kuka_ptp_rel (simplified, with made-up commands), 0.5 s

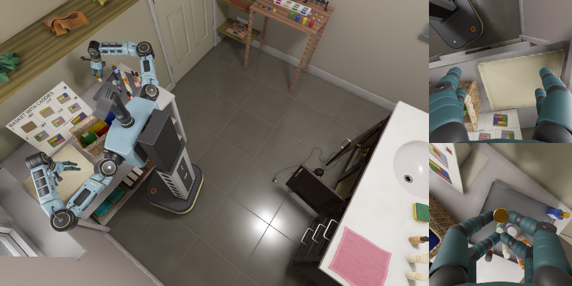R joints 121 66 -116 89 -78 73 -89, 560 -365 1025, 33 12 -94, 35 -94 1, 16, tips 19 -15 130, 19 17 131, -19 5 127, -19 -6 127. L joints 133 87 -114 131 -77 100 105, 346 314 1022, 4 -3 -100, 50 87 0, 112, tips 19 66 131, 19 -66 131, -19 -66 131, -19 66 131. Torso joints 663. Base. Camera -587 424 2210, 17 -41 -90, -94 -33 -3

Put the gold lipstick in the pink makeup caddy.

R: PTP_REL {A1 -1.87, A2 -1.78, A3 4.88, A4 14.21, A5 4.36, A6 -0.27, A7 -9.44}
R: GRIP(1.2)
